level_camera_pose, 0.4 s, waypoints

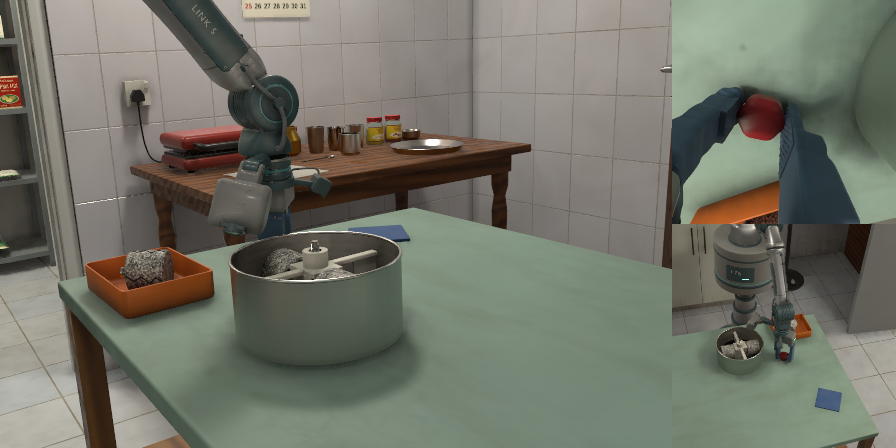R -99 307 925, 1 100 0, -12 0 -99, 42. Camera 1101, -1 24 97, 100 5 0
R475577481501600500488500401042

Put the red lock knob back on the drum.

R477557477501600500492500400026
